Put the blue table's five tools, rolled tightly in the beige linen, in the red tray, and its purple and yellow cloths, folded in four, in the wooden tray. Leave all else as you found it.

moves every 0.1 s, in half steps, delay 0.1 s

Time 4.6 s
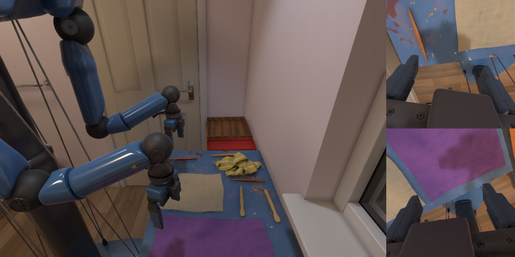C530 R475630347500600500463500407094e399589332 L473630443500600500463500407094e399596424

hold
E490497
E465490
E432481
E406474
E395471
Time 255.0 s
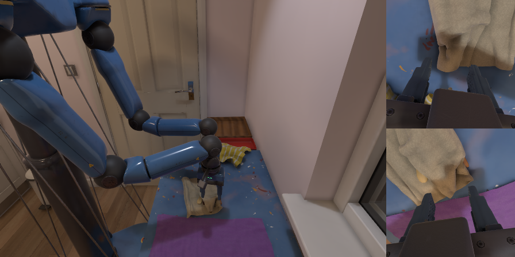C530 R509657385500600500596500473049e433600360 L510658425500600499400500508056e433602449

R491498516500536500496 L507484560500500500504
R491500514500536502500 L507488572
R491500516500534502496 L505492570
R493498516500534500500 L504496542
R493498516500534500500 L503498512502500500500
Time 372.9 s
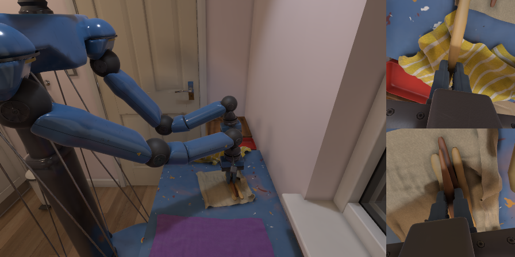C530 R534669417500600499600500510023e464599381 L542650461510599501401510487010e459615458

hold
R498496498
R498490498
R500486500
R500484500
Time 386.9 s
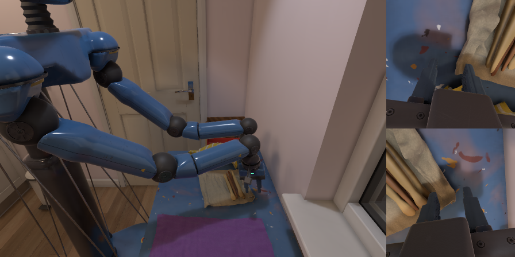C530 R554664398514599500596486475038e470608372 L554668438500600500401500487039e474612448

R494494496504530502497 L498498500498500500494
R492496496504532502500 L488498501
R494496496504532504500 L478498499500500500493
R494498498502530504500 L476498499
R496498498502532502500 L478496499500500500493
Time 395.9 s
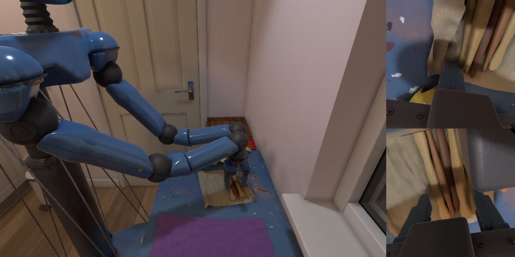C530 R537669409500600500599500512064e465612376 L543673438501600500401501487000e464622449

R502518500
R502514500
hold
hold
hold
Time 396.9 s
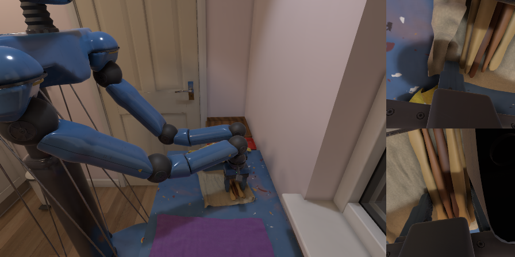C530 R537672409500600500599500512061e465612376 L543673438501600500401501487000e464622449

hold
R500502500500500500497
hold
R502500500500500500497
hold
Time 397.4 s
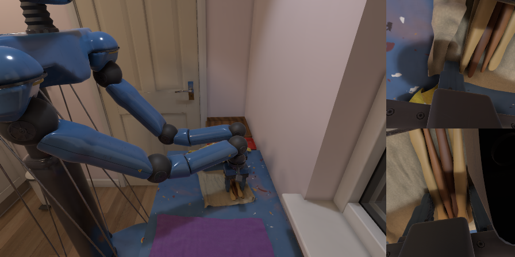C530 R537672409500600500599500512055e464612376 L543673438501600500401501487000e464622449

hold
hold
hold
hold
hold
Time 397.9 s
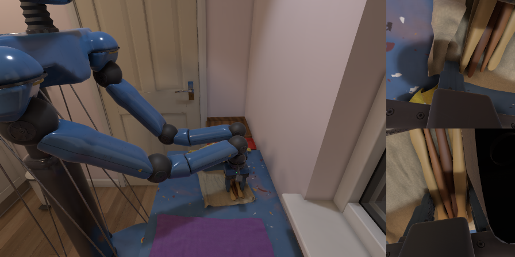C530 R537672409500600500599500512054e465612376 L543673438501600500401501487000e464622449

hold
hold
hold
hold
hold
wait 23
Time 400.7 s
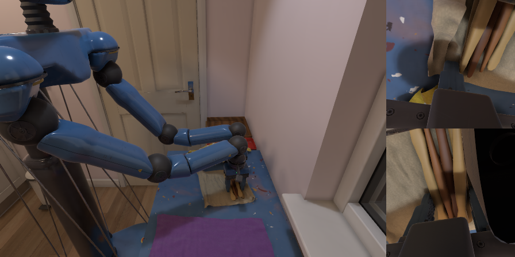C530 R538672409500600500599500512054e465612376 L543673438501600500401501487000e464622449

hold
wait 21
R498500500
R498498500
R498498500500498500500
R494498500
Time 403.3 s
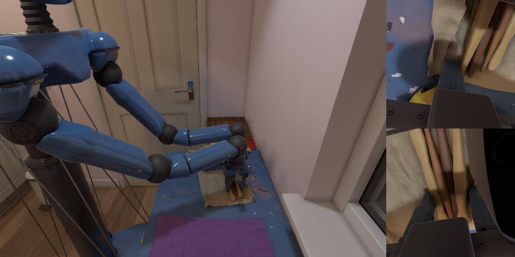C530 R537672409500600500599500512054e464612376 L543673438501600500401501487000e464622449

R490500498
R486500499
R482500497
R480500497
R478500497
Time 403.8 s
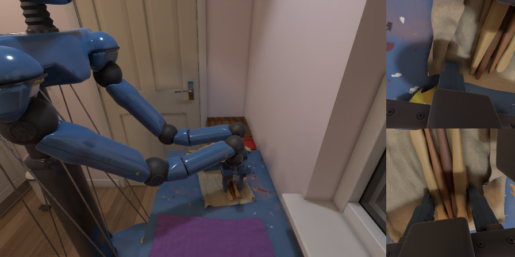C530 R533672408500600500599500513054e460617375 L543673438501600500401501487000e464622449

R482500499500498500500
R488500499
R494500498
R498502500
R500502500
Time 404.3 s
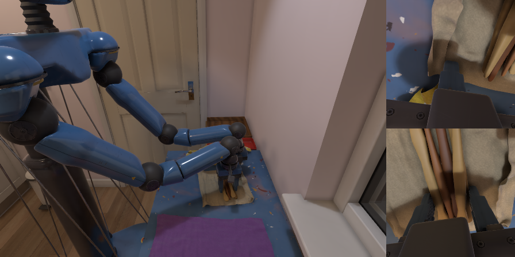C530 R530672407500600500599500514054e457619374 L543673438501600500401501487000e464622449

hold
R500502500500500500512
hold
hold
hold
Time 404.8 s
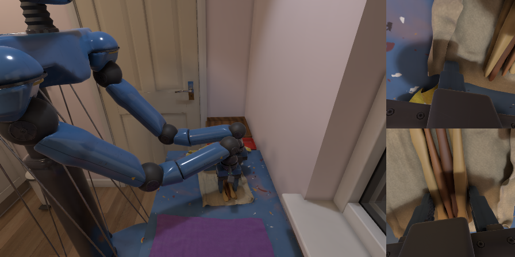C530 R529672408500600500599500514057e457619374 L543673438501600500401501487000e464622449

R502500500
hold
R500496500
R500488500
R500480500
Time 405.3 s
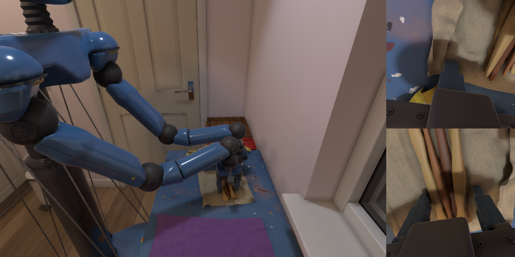C530 R529672407500600500599500514066e457619374 L543673438501600500401501487000e464622449

R500472500
R500470500
R502474500
R504482500500500500497
R506490498
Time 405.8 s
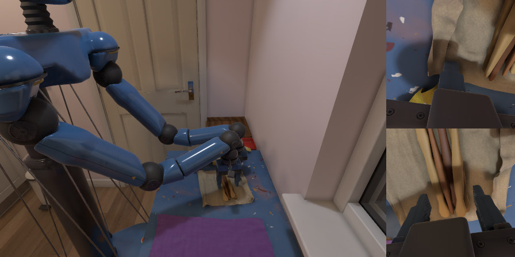C530 R530664407501600500599499514066e458619374 L543673438501600500401501487000e464622449

R510496494500500498500
R513498487502500496500
R519498481502500496497
R525498479500500496500
R531498475500500496497
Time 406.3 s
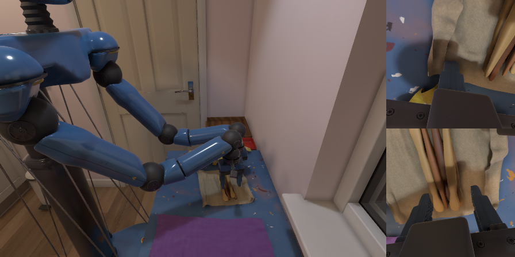C530 R533663404503600501599497514060e460618373 L543673438501600500401501487000e464622449

R533498473
R535498468500500496497
R539500466
R533500473500500496497
R517500485
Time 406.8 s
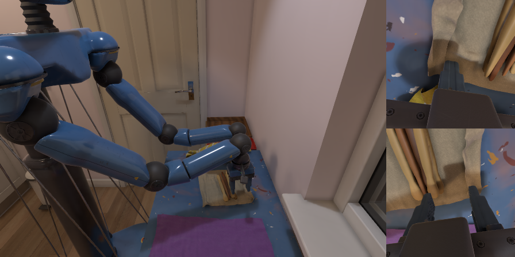C530 R543663396506600501599494514051e465614370 L543673438501600500401501487000e464622449

R504500498500500500497
hold
R500500500500500500497
R500500500
R500500500502500500493 L500502498500500500507
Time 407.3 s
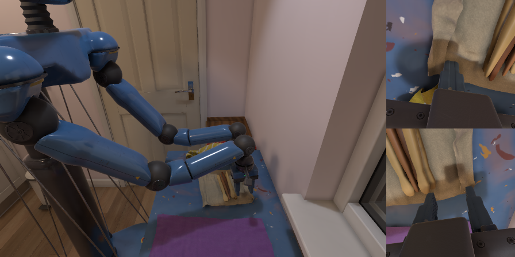C530 R544663395507600501599493514045e465614369 L543673438501600500401501487000e464622449

R498504496506500500500 L500488498500500498500
R496506492510500502493 L500474498502500496510
R494508492512500501500 L500470496502500494500
R494508494512500501493 L500476492502500492504
R494508496512500501500 L503484488501500484500
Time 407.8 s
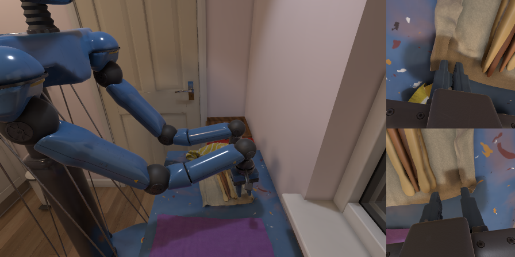C530 R543665393506599508599493513025e463617366 L543668437505600500401505487014e462624448

R496510498510500500493 L507488480503500474503
R498514500506500500500 L507490470505500472500
R498514500502500500493 L506488464505500472504
R498514500 L508490458503500472500
R498516500500500500497 L508492456503500472503
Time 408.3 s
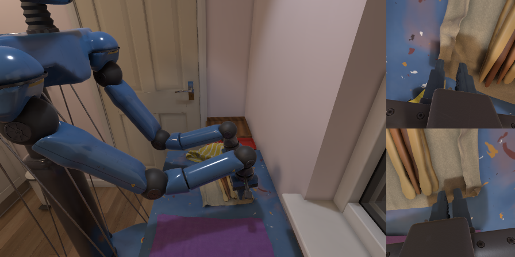C530 R542668393506599515599492513010e462618364 L545664428531595504406531487021e452630445

R500516500 L508492460503500472500
R500514500500500500497 L506492464503500472504
R500512500 L507494474505500470500
R498510500 L505496484505500470500
R498508500 L504502492503500472500
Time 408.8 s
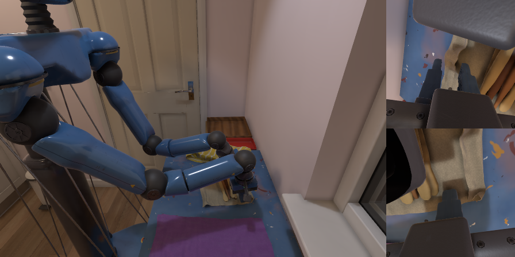C530 R542672393506599515599492513000e462619364 L547663419554584507417554489028e442634443

R500506500 L502510498503500472500
L500516500505500472500
L500516500505500474500
L500516500501500482500
L500514500500500490500
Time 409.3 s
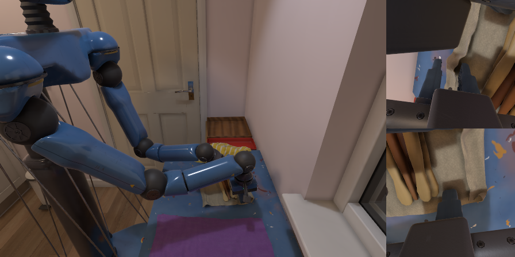C530 R542673393506599515599492513000e462618364 L547666419573567510433574491028e431638445

L502510500
L502508500502500498500
L504504500
L506502502
L508500502
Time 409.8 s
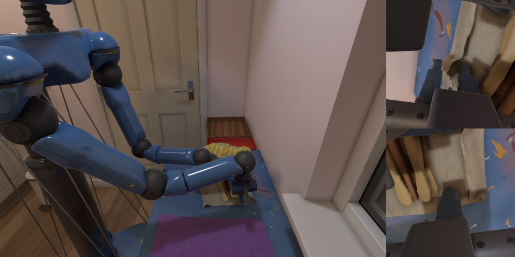C530 R542673393506599515599492513000e462618364 L548668419576564510436576491028e431638446

L508500502
L510500502
L514500501
L516498501
L514498501
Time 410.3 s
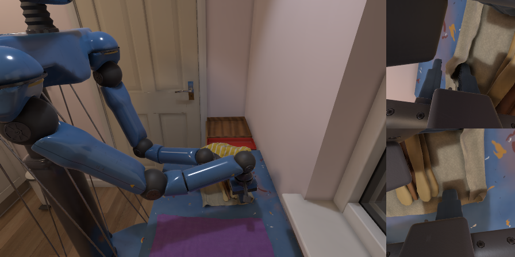C530 R542673393506599515599492513000e462618364 L551668419576565510436576491028e434638445

L508500502
hold
hold
L506500500
L512500501
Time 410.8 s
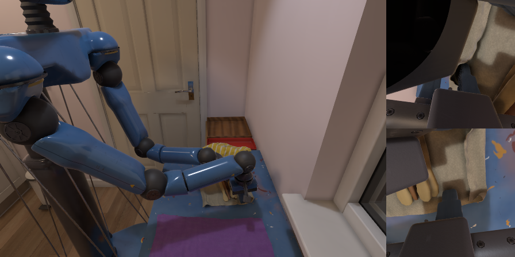C530 R542673393506599515599492513000e462618364 L553668419576565510436576491028e435637445

L512500501
L508502502500500500494
L502502500
L498502500500500500493
L496504500
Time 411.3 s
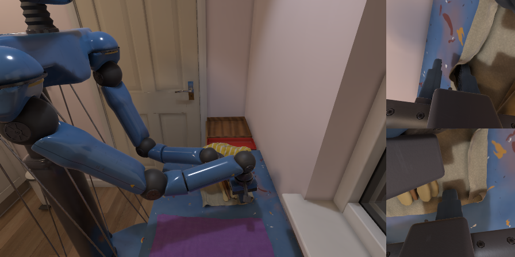C530 R542673393506599515599492513000e462618364 L554668420576564510436576491028e436637444

L496506500
L494508498
L494510498
L496506498500500500493
L496508500
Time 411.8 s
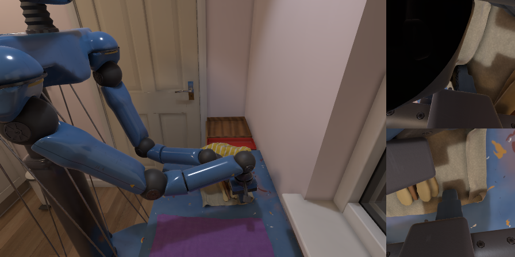C530 R542673393506599515599492513000e462618364 L553670419576564510436577491013e435637445

L498504500500500500495
hold
L500500500500500500497
hold
L502498500498500502500
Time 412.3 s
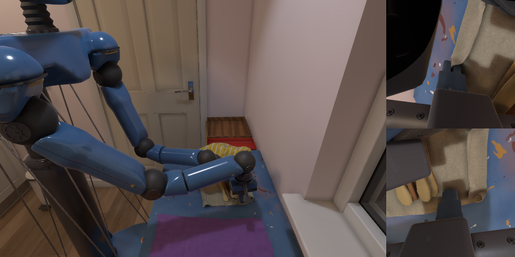C530 R542673393506599515599492513000e462618364 L552670419576564510436577491002e434637445

L502496500498500506500
L502494500500500506497
L504490500500500506500
L504486500498500506500
L504484502498500506504
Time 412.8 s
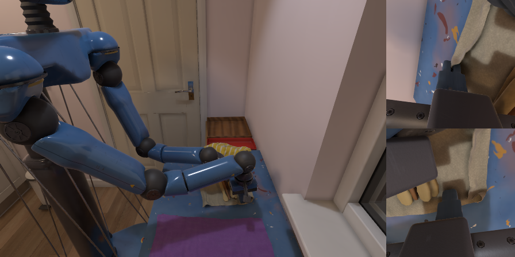C530 R542673393506599515599492513000e462618364 L553668419572568509432573491002e437636444

hold
hold
L502500498
hold
hold
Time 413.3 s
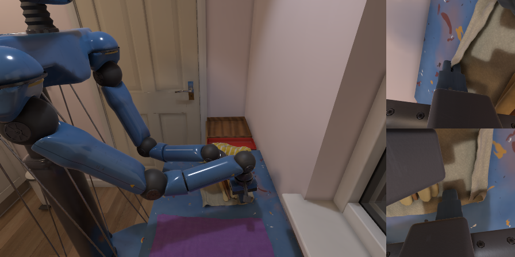C530 R542673393506599515599492513000e462618364 L553667419571569509431572490002e438636444

L500500500
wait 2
L502498500499500512500
L506494502497500522500
L508494502497500524500
L506496502497500524500
L506494502497500526500
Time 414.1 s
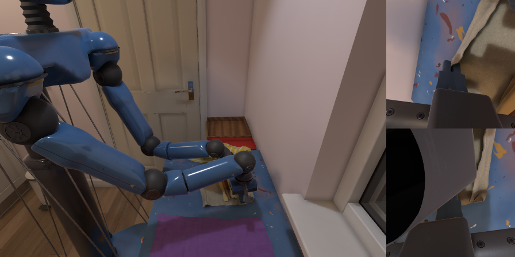C530 R542673393506599515599492513000e462618364 L554666420560579508421561489002e446632442

L506496500497500526500
L506498500497500524500
L506500502497500524500
L506502502497500520500
L508502500497500516500
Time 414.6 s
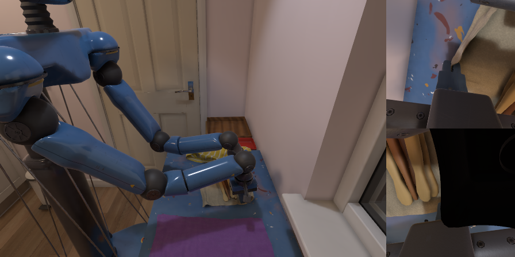C530 R542673393506599515599492513000e462618364 L556665420540591505409540488002e458625440

L508502502499500514500
L508502502499500512500
L508502502499500512500
L510502500499500514500
L510504500499500514500
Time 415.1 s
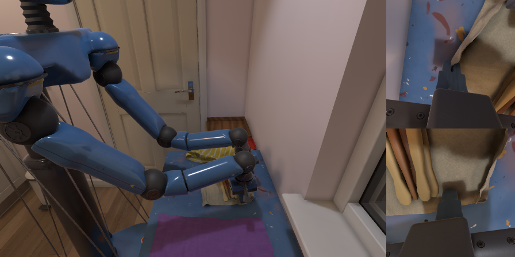C530 R542673393506599515599492513000e462618364 L558666420526596503404527487002e466618440

L508504502499500512500
L504502502498500508500
hold
hold
hold
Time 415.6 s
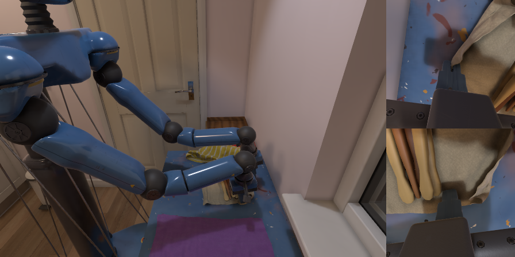C530 R542673393506599515599492513000e462618364 L559666420520598502403521487002e470615440

hold
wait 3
R500496502
R500486502
R500480504
R500482506500502498510
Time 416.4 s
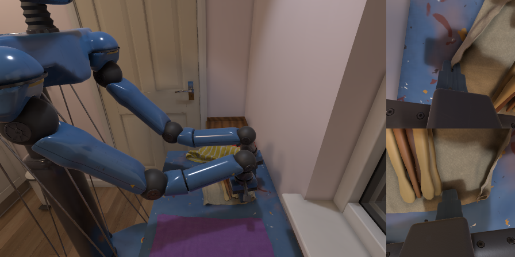C530 R542670394506599515599492513000e462618365 L560667420520598503403521487002e470615439

R504484510502506490500
R509486514505510480520
R509488518507512474500
R511488520505512474530
R513490517505512474500
